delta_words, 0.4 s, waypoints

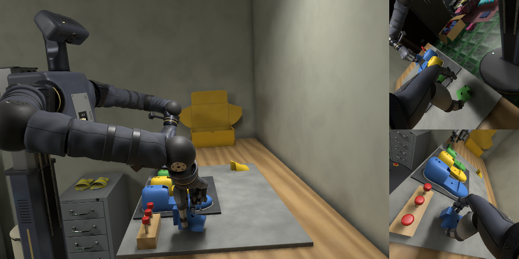R -41 344 676, 0 100 0, 16 0 99, 48, tips 15 15 125, 24 78 125, 6 77 125, -10 41 58, -21 40 52. L -149 317 1160, 0 100 0, 32 0 95, 57, tips 15 -11 125, 24 -83 126, 6 -83 126, -10 -40 66, -22 -39 59. Camera 402, -1 17 98, 100 6 0

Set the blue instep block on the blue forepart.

R left 18 up 55 away 62 ccw 4 tipright 1 close 15t503537489i498480496m499482495r500501499l500500499 L left 1 down 13 away 1 tipaway 0t500500500i500500500m500500500r500500500l500500500
